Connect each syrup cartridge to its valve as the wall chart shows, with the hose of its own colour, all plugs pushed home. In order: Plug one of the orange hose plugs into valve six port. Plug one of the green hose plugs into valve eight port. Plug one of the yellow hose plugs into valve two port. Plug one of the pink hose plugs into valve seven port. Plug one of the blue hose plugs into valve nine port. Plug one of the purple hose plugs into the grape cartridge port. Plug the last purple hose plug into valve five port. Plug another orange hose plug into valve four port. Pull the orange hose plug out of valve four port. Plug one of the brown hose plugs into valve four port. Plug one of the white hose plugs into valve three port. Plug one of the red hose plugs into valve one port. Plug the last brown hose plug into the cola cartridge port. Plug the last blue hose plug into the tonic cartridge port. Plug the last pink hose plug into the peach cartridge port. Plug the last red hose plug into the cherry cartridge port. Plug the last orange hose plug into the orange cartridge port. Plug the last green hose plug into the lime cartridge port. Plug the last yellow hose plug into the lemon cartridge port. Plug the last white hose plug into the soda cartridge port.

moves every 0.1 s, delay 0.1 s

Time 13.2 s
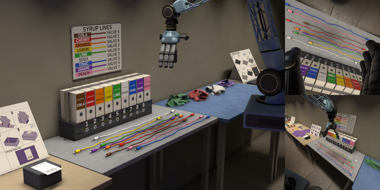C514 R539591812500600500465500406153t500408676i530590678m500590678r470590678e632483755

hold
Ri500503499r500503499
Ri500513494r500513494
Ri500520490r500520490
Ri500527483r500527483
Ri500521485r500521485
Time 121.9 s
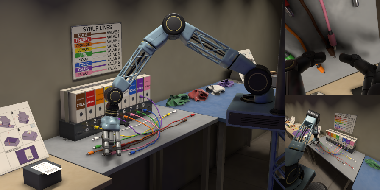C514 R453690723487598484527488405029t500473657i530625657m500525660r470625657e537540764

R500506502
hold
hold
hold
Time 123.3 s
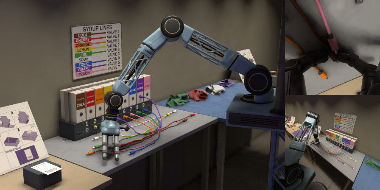C514 R452694723486598484523488404019t500479658i530625657m500520660r470625657e535542762

R500501500t500498500m500498500
R500502500t500499499m500498498r500499501
R500503500t500502498i500496503m500495497r500495504
Rt500503498i500491507m500494497r500493506
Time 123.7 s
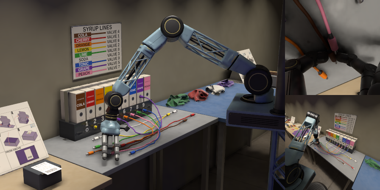C514 R452695723486598484523488404016t500479658i530625657m500517660r470625657e535542762

Rt500504499r500493506
Ri500492506m500495498r500492506
Ri500492506r500492506
Ri500492505m500495498r500492506
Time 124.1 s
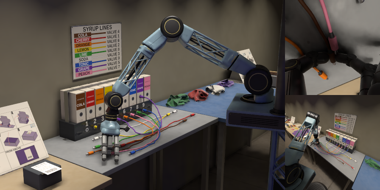C514 R452695723486598485523488403012t500481656i530616664m500516659r470616664e535543762

R501502500i500492505r500492505
Rt500503499i500492505m500494498r500492505
Ri500492505r500495503
Ri500492505r500495503
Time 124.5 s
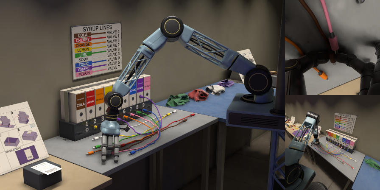C514 R452695723486598485523488404012t500481656i530606670m500515659r470606671e535543762

hold
hold
Ri500495503r500498501
hold
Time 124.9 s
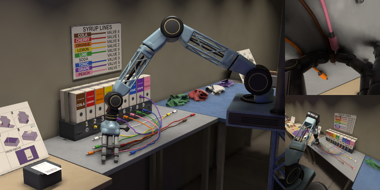C514 R452695723486598484523487404011t500481656i530604672m500515660r470601674e535543763

hold
R500495500
R499490499500499500500i500496502r500498500
R493483493500496500500t500504499m500494497
R487480487500492499500t500503500i500499500m500497499r500498501
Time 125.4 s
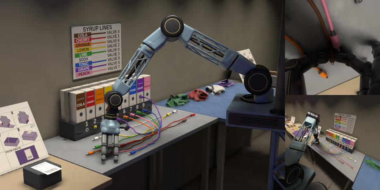C514 R452693723487598484524487404010t500481657i530601674m500514659r470600675e536542763

R481485480499489497500t500502500i500501499r500501500
R478494476499487496500i500500499r500502499
R476500475499486496500t500503499i500499500m500496498r500501499
R476502475500487496500i500497501m500495497r500498500
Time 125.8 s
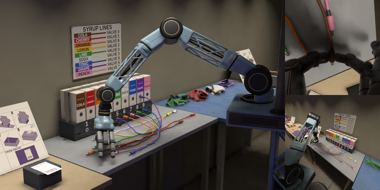C514 R445687715493598481538485408009t500482657i530600674m500514660r470599675e533547763

R480510479500489497500t500504498i500497502m500494497r500497501
R484518482499491498500i500497502r500497502
R491518491499494499500i500497501r500498501
R497511497500498500500i500498501r500498501
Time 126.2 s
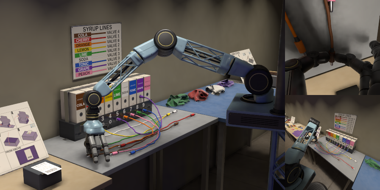C514 R437691706501598480552482416009t500482658i530597675m500514660r470597675e526562758

R500504500t500504499m500495498
Rt500502499i500502499m500497499r500502499
Ri500507496r500507497
Ri500509495r500509495
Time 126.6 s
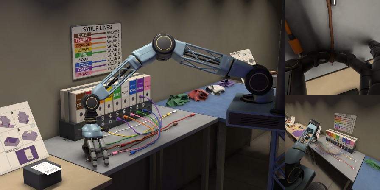C514 R436694705502598480553482417009t500482658i530596676m500514660r470595676e524565757

Ri500506497m500498499r500506497
R500500500t500501500i500498501m500499500r500498501
R500499500t500499500i500493504m500501500r500493503
Ri500494503r500494503
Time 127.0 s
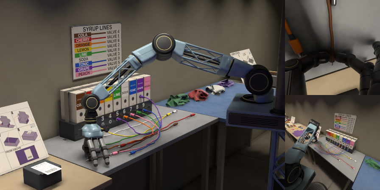C514 R436694705502598480553482417009t500482658i530603672m500514660r470603672e524565757

R500499500t500498500m500501500
Rm500501500
Rt500496500m500503500
Rt500494500i500513493m500507500r500512493
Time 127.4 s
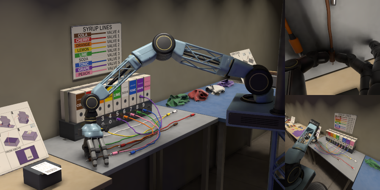C514 R436694705502598480553482417012t500481658i530597675m500515660r470597675e524565757

Rt500492500i500517490m500509500r500517490
Rt500495500i500516490r500516490
Rt500497500i500514490r500513491
R501494501t500505500i500513490m500496500r500513490
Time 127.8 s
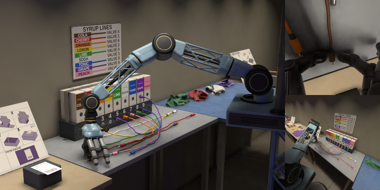C514 R436694705502598480553482417027t500474658i530611667m500523660r470612667e524565757

R500480502t500504500i500509493m500497499r500509493
R498468511501498502500t500502500i500505496m500499500r500506495
R495466531502493505500t500503500m500498500
R493474544503491506500t500499500r500501500
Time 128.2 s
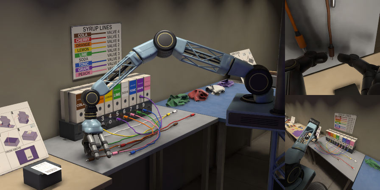C514 R435687707501598481554484418022t500477657i530624657m500522660r470623658e526559758

R493487544503492506500t500501499i500496503m500495498r500496503
R495497531502494504500t500501500i500501500m500498500r500500501
R498500515t500501500i500501500m500499500
Rt500500501i500502498m500501501
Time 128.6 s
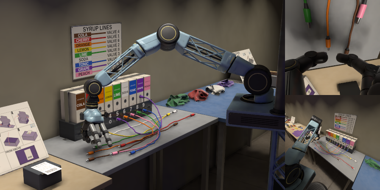C514 R433680723495599484565491424018t500477657i530622659m500518659r470622659e531553767

Rm500500501
Rt500502499i500499501m500497499r500498502
R501504502t500501500i500503497m500500501r500501500
R504513505500499499500t500501500i500505496m500501500
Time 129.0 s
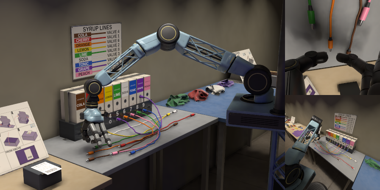C514 R433680724495599485565492425017t500478658i530620661m500518660r470624658e531553768

R507522508499498498500
R508529511499498498500
R509529512499499498500i500501499
R507520508499499499500
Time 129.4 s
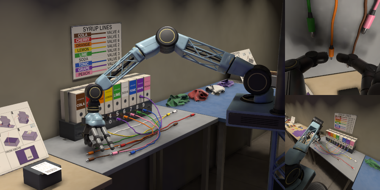C514 R435688728497599484567490426017t500479658i530624657m500519660r470624658e529558770

R503510504
R501503502
hold
hold
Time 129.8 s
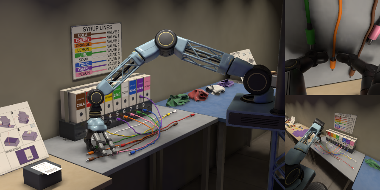C514 R437694730498598483567488427017t500479658i530625657m500519660r470624658e529561773

hold
R500500499500500499500
R501502500
R501503500
